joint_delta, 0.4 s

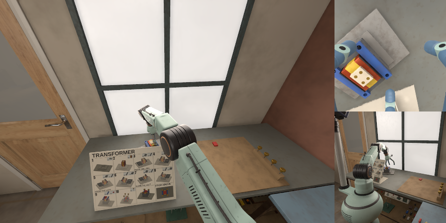R joints -22 61 43 -19 73 162, 667 188 126, 10 -26 -96, -71 -70 11, 108, tips 0 -62 147, 54 31 147, -54 31 147. Torso joints 321. Base. Camera 57 198 734, 84 -11 -53, -13 -99 0

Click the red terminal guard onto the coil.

R518463541505489489471t500512500i486492500m515491500 B500500500
